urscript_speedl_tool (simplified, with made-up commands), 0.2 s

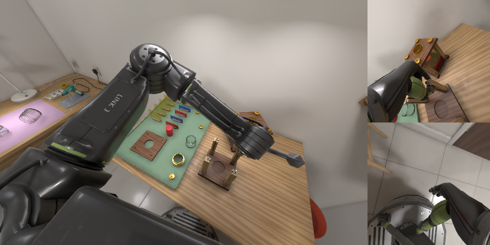R 267 979 -258, -37 77 52, 52 64 -57, 96, tips 15 -12 123, 21 106 124, 4 106 125, -13 107 122, -28 104 102. L 226 436 246, 0 100 2, -50 2 -87, 6, tips 16 -31 124, 16 -59 125, 6 -45 63, -10 -43 56, -22 -42 51. Base. Head 19 48. Camera 1423, 0 74 67, 100 0 0

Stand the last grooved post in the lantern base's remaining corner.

right: speedl(in_tool([0.000, 0.000, 0.000, 0.00, 0.00, 0.00]), a=5)
right: rq_move(0)
right: set_thumb([0.000, 0.000, 0.000])
right: set_index([0.000, 0.000, 0.000])
right: set_middle([0.000, 0.000, 0.000])
right: set_ring([0.000, 0.000, 0.000])
right: set_little([0.000, 0.000, 0.000])
left: speedl(in_tool([-0.001, -0.001, 0.015, 0.00, 0.00, 0.00]), a=5)
left: rq_move(255)
left: set_thumb([0.000, 0.000, 0.000])
left: set_index([0.000, 0.000, 0.000])
left: set_middle([0.000, 0.000, 0.000])
left: set_ring([0.000, 0.000, 0.000])
left: set_little([0.000, 0.000, 0.000])
set_base([0.000, 0.000, 0.00])
set_head([0.00, 0.00])
